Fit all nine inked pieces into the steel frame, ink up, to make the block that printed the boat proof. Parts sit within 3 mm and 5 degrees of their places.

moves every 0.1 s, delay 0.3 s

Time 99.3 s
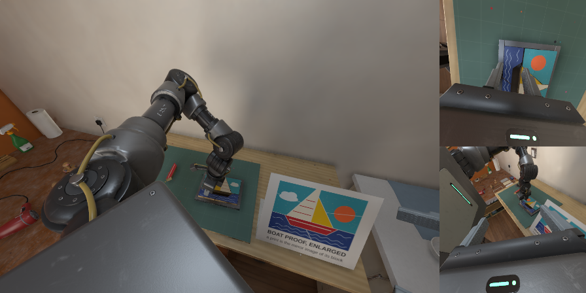C542 R558555266431541560566500575110e632508168 L485649353485598514545494589041e461547374

L466494528508529496500e408516474
L459495531508531502500
L455497533506533507500
L453499532502534512500
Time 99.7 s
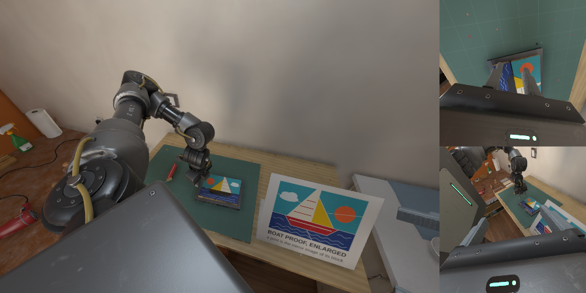C542 R558555266431541560566500575110e632508168 L476647361500597523568483571041e428550369

L455502530497532514500
L458504528492531513500
L461505525488529510500
L464507522486528506500
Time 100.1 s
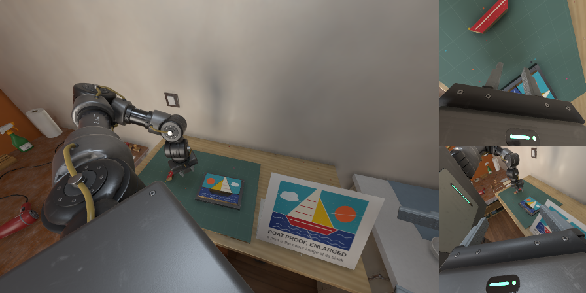C542 R558554266432541560566500575110e633508168 L457646375498597525595494532041e405552357

L468508519485525502500
L473509516487521499500
L480510513490516498500
L486512509494512498500
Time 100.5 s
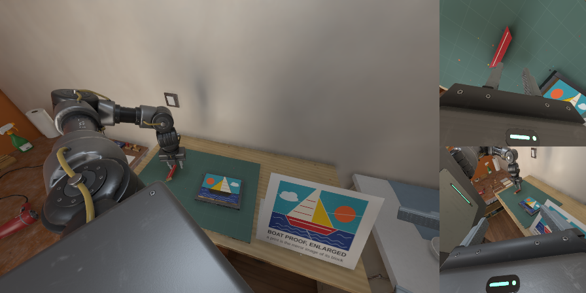C542 R558554266432541560566500575110e632508168 L445649382497599510600503501041e398553352

L492512505496508499500
L496509502
L499506500
L500504499
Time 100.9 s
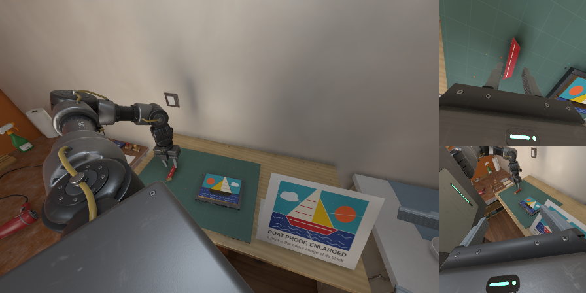C542 R558554266432541560566500575110e632508168 L439653386500600500599500484041e399553352

L500502500
L500501500
hold
hold
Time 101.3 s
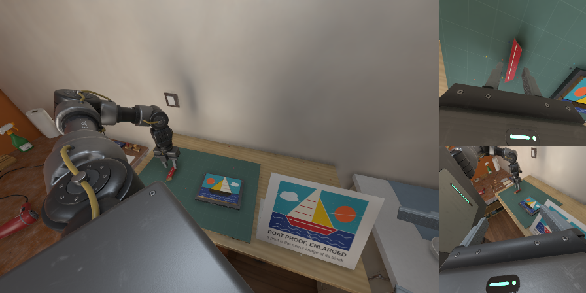C542 R558554266432541560566500575110e632508168 L438655386500600500599500483041e400553353

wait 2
L500505498
L500510497
L500514497
L500514499
L500511500
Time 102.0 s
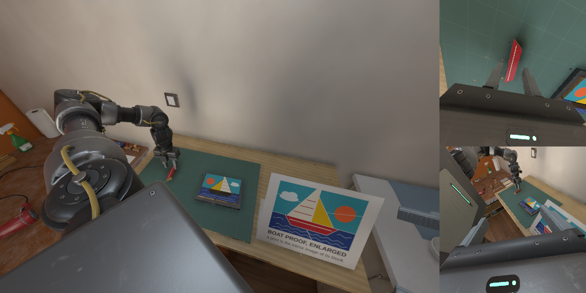C542 R558554266432541560566500575110e632508168 L438657385500600500599500483041e400553353

L500508499
hold
L500502499
hold
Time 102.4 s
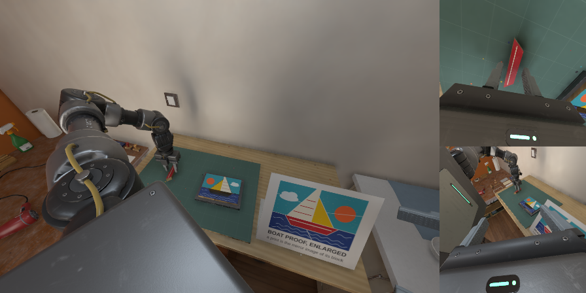C542 R558554266432541560566500575110e632508168 L438661385500600500599500483041e402554354

L500500500500500500460
hold
hold
hold
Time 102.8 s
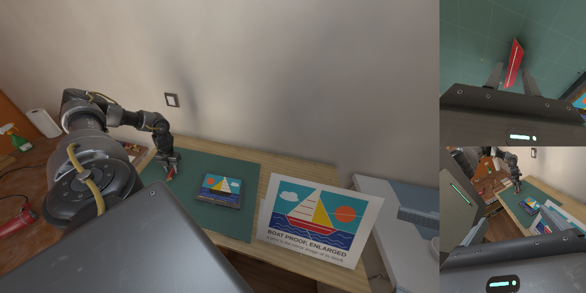C542 R558554266432541560566500575110e632508168 L438662385500600500599500483041e402554354

hold
hold
hold
hold
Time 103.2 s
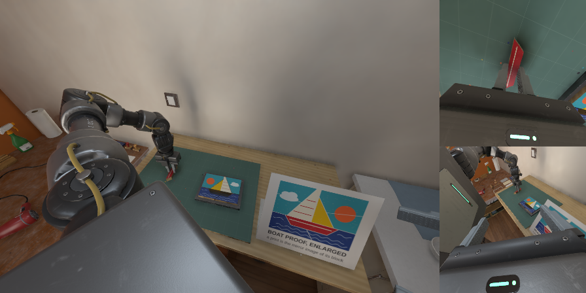C542 R558554266432541560566500575110e632508168 L438662385500600500599500483020e402554354

L500494500
L501486500501501500500
L506477497502505500500
L512473494504509501500
L521474490508516502500
L529478487511522503500
L534483484513526504500
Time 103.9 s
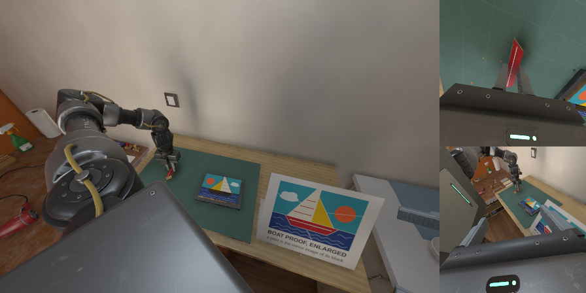C542 R558554266432541560566500575110e633508168 L440655384500600502597501478020e399553352

L537487484513527504500
L539491482512528504500
L542493481510530504500
L545494478507533504500
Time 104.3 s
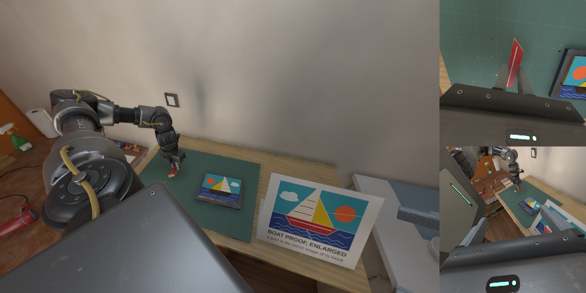C542 R558554266432541560566500575110e632508168 L452647379498598519586511450020e400552353

L547496476504534505500e542498527
L547498474499534505500e546495526
L547500474495533506500e550497525
L544502474492531506500e548498521
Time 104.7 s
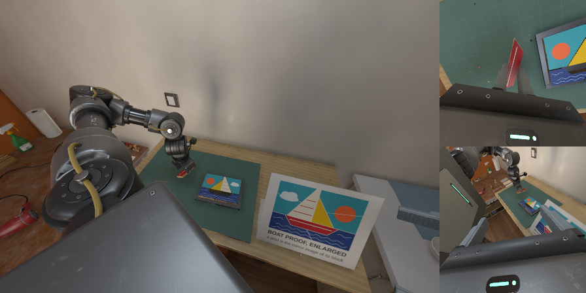C542 R558554266432541560566500575110e633508168 L468645371503596529558522421020e412552361

L541504474490530506500e547498518
L537505475488529506500
L535506477488527506500
L532507479489524505500
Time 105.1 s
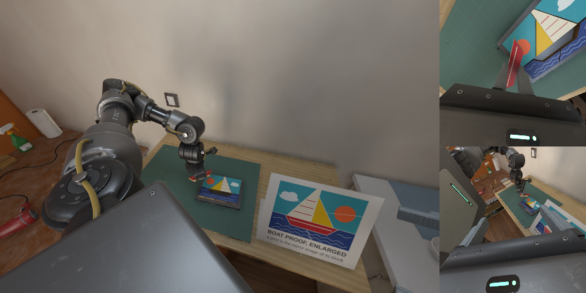C542 R558554266432541560566500575110e632508168 L483646362506598521524519405020e431551370

L528509482491521505500
L520511487494516503500
L514512491496511502500
L506510496
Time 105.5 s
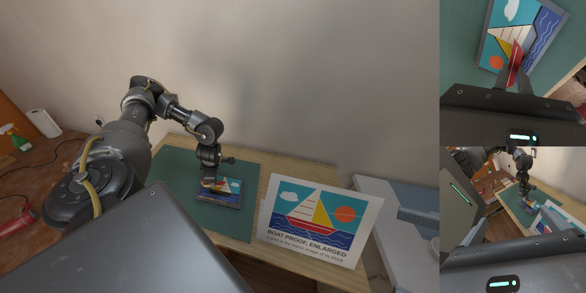C542 R558555266432541560566500575110e632508168 L496648354503600505489505401020e447552373

L502507499
L499504500
L500503500
L500501500
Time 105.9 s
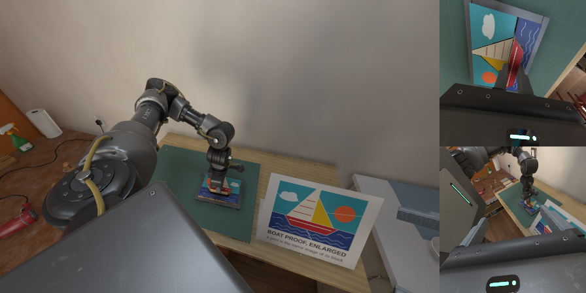C542 R558555266432541560566500575110e632508168 L501652351500600500476500403020e453554374

hold
hold
hold
hold
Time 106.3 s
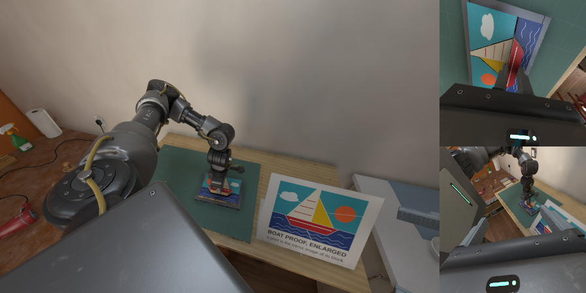C542 R558555266432541560566500575110e632508168 L501653351500600500476500403020e453555374

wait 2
L500501500
L500502500
L500504500
L500504500
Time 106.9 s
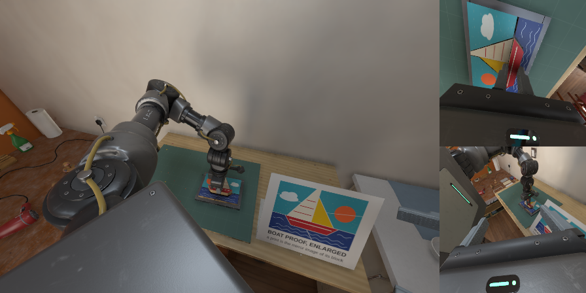C542 R558555266432541560566500575110e632508168 L501653351500600500476500403020e453555374

L499504499
L499504499
hold
hold
